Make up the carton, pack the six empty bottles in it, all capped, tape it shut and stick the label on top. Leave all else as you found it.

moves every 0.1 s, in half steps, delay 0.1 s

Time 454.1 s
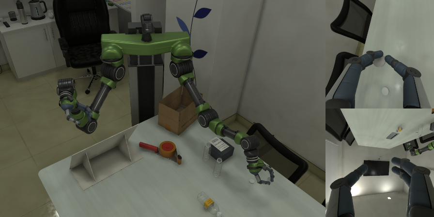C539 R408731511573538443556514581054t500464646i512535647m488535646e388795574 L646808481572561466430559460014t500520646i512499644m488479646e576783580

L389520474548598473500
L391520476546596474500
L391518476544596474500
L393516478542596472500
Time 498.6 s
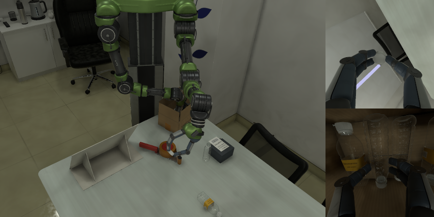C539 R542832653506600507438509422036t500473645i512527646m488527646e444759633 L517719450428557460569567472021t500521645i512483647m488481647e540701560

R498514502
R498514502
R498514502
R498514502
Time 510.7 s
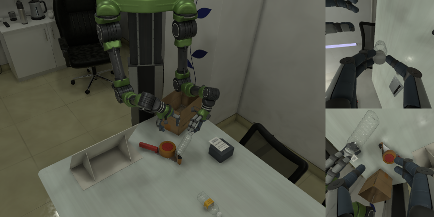C539 R516758531527596512405528487066t500458645i512540646m488541646e448747590 L546768535446538425520592533021t500521645i512484646m488482646e536760646

R497442446503494490500 L436452480502426582500
R497440446503496488500 L438452480504428584500
R497438444503496488500 L440452481504430586500
R497438444503498486500 L442452483504432588500
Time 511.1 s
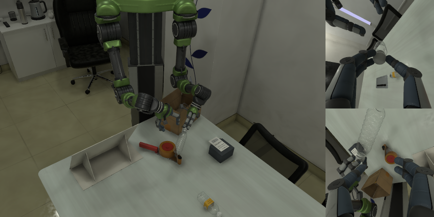C539 R516748523532593515407534485066t500458645i512540646m488541646e450741580 L536759531468520407464588531021t500521645i512484646m488482646e533760657

R497438444501498486500 L446456485502432590500
R497438446501498486500 L448456485500434590500
R497440448501496488500 L451458489499436593500
R498446452503496488500 L453456490493442595500
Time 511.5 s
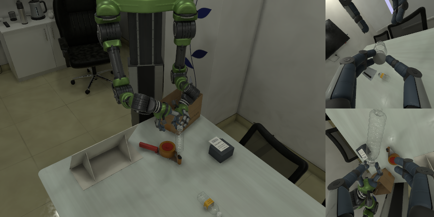C539 R516737512540590517411542484066t500458645i512540646m488541646e450734572 L527751528502513401415552505021t500521645i512484646m488482646e534759665

R498456458505496487500 L455458492489446597500
R499470470507494487500 L459458492483452598500
R500482482509492489500 L461460494478460592500
R501492492507494493500 L472470497482474568500
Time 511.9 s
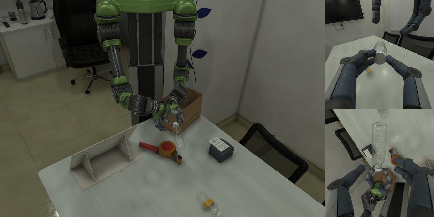C539 R516732507545587521414548483066t500458645i512540646m488541646e450728565 L522746526522513403402508479021t500521645i512484646m488482646e539758667

R500496498 L482480500488486539500
hold
hold
L498498502498500500500
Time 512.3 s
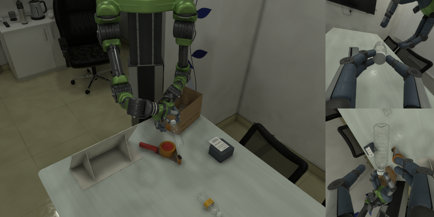C539 R516731506546586524415550482066t500458645i512540646m488541646e450727564 L519743526527513405406484471021t500521645i512484646m488482646e540758666

hold
hold
hold
R511530509508504503500
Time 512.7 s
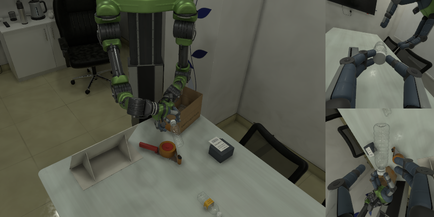C539 R516731506546586524415550482066t500458645i512540646m488541646e450727564 L519743526527512405406483471021t500521645i512484646m488482646e540758666

R523558514517508506500t500504500i500496500m500496500
R530574519517508506500t500505500i500495500m500495500
R528564519t500505500
R522544518t500505500i500495500m500495500
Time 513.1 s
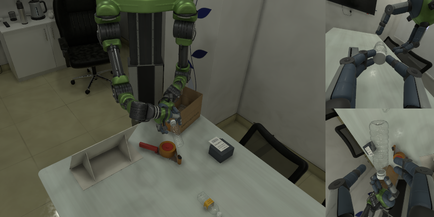C539 R520739508545585529414549489059t500461645i512537646m488538646e451729567 L519743526527512405406484471021t500521645i512484646m488482646e540758666

R513526513500502500500t500505500i500495500m500495500
R505512508t500505500
Rt500505500i500495500m500496500
Rt500505500i500496500m500496500
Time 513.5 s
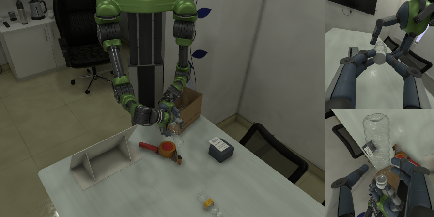C539 R522744509544585529413549490048t500467645i512532646m488533646e451731569 L519743526527512405406483471021t500521645i512484646m488482646e540758666

Rt500505500i500496500m500496500
Rt500505500i500496500m500496500
Rt500499500i500501500m500496500
Rt500503499i500498500m500499500
Rt500510497i500493499m500494499
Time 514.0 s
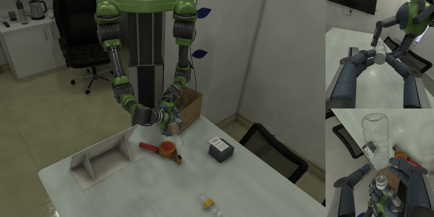C539 R522744509545585529413549490042t500470645i512530646m488529646e451731569 L519743526527512405406484471021t500521645i512484646m488482646e540758666

Rt500517495i500488497m500490498
Rt500517495i500487497m500487497
Rt500517495i500486497m500487497
Ri500486497m500487497
L498498502506504475500
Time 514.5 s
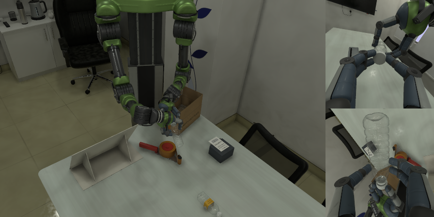C539 R522744509545585529413549490036t500474644i512527646m488527646e451731569 L519743526527512404406484471021t500521645i512484646m488482646e540758666

L498498502520508434500i500511496
L498498500530514393500
L500500500538516370500
L500500502541516360500
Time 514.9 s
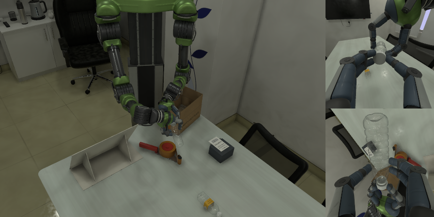C539 R522744509545585529413549490035t500475644i512527646m488527646e451731569 L518743525526511404408531478021t500521645i512484646m488482646e539759662

L502500502543516357500
L502500502543516357500
L502500502543516357500
L502500502543516359500
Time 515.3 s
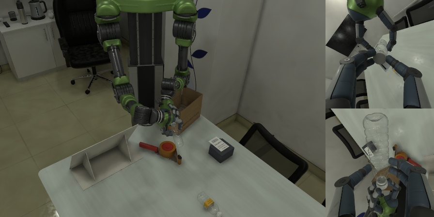C539 R522744509545585529413549490035t500475644i512527646m488527646e451731569 L519743525526511404459591500021t500521645i512484646m488482647e537760651

L502500502543516357500
L502500502541514358500
L500498502541516358500
L500498502541516358500
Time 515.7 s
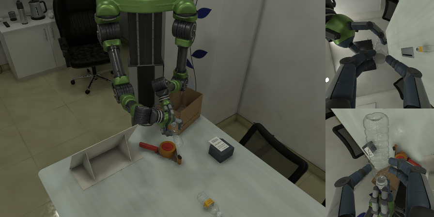C539 R522744509545585529413549490035t500475644i512527646m488527646e451731569 L519743525526512404537591521021t500521645i512483646m488482647e533760643

L500498502541516358500
L502498502541516356500
L502498502539516356500
L502498502539516356500
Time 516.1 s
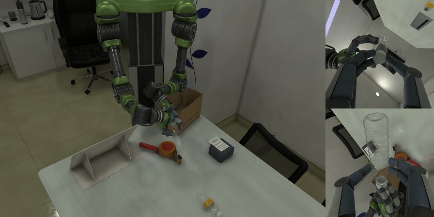C539 R522744509545585529413549490035t500475644i512527646m488527646e451731569 L519743525526513404591531529021t500521645i512483646m488482647e532760642

L502498504539516356500
L502498502541516356500
L502498502541518356500
L502498502536516372500
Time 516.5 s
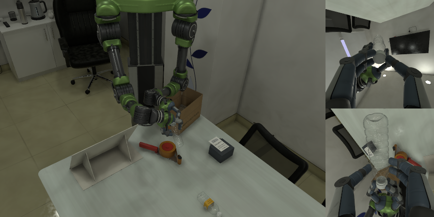C539 R522744509545585529413549490035t500475644i512527646m488527646e451731569 L519743525527513405585450517021t500521645i512484646m488482646e535760647

L502498504527512399500
L502498502519508424500
L500498502515508440500
L500498502513508447500
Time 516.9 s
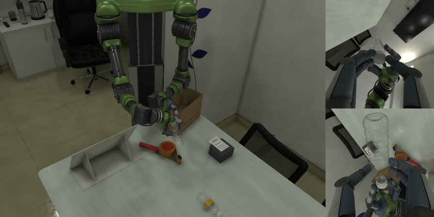C539 R522744509545585529413549490035t500475644i512527646m488527646e451731569 L519743525527513405550414503021t500521645i512484646m488482646e538760652

L500498502513508449500
L500496502510506457500
Rt500514496m500488496
L500498504503502486500
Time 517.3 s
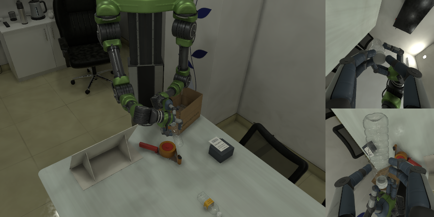C539 R522744509545585529414549490035t500475644i512527646m488527646e451731569 L519743525527513405528404495021t500521645i512484646m488482646e539760655

L498498502
L498498502
hold
Lt500489496i500507498m500509497
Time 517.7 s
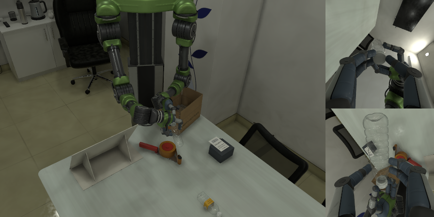C539 R522744509545585529414549490035t500475644i512527646m488527646e451731569 L519743525527513404526404494021t500521645i512484646m488482646e540760656

Rt500512497i500489497m500489497 Lt500496499i500503499m500503499
Rt500510497i500490497m500490497 Lt500501500i500499500m500499500
Rt500510498m500491498 Lt500502500i500498500m500498500
Rt500509498i500491498 Lt500503500i500497500m500497500
Rm500492498 Lt500504500i500497500m500496500
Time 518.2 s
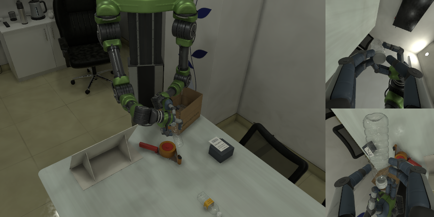C539 R522744509545585529413549490036t500473645i512527646m488526646e451731569 L519743525527513404526404494027t500524646i512481646m488480646e540760656

Ri500492498m500493498 Lt500511500i500486500m500487500
Lt500508500
Li500491500m500492500
hold
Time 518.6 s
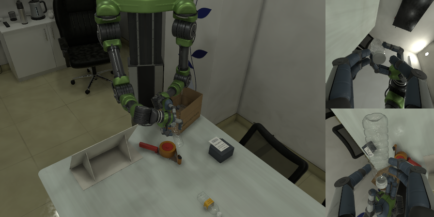C539 R522744509545585529413549490036t500473645i512527646m488527646e451731569 L519743525527513404526404495048t500533646i512468646m488468647e540760656

Rt500509498i500493498 L499498506i500499500
L494496519
L489494537
L483492560
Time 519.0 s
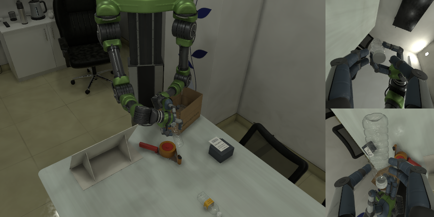C539 R522744509545585529413549490037t500473645i512527646m488527646e451731569 L519743528527513404526404495048t500533646i512468646m488468647e541760657

R501500506 L485484572502498502500
R509512527492496501500 L511448555511494515500
R517524551484492501500 L545410528525490530500
R521534574480488506500 L578384499531488547500
